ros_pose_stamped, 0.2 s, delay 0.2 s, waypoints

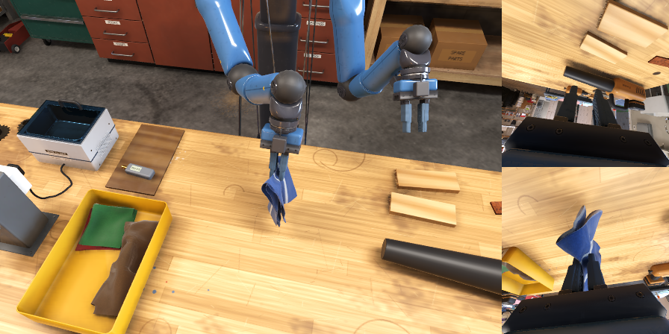R 629 81 1078, 42 -5 -91, 10 100 -1, 14. L 461 423 1114, 70 12 -71, -17 98 0, 30. Camera 1181 131 1799, -61 -13 -78, -16 99 -4
right_pose: {position: {x: 0.6290, y: 0.0811, z: 1.0778}, orientation: {x: 0.047, y: 0.975, z: -0.015, w: 0.216}}
right_gripper: {position: 0.0136}
left_pose: {position: {x: 0.4611, y: 0.4232, z: 1.1143}, orientation: {x: -0.081, y: 0.920, z: 0.032, w: 0.382}}
left_gripper: {position: 0.0302}

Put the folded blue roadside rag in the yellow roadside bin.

right_pose: {position: {x: 0.6349, y: 0.0715, z: 1.0804}, orientation: {x: 0.048, y: 0.976, z: -0.016, w: 0.213}}
right_gripper: {position: 0.0067}
left_pose: {position: {x: 0.4613, y: 0.4227, z: 1.1144}, orientation: {x: -0.082, y: 0.921, z: 0.035, w: 0.379}}
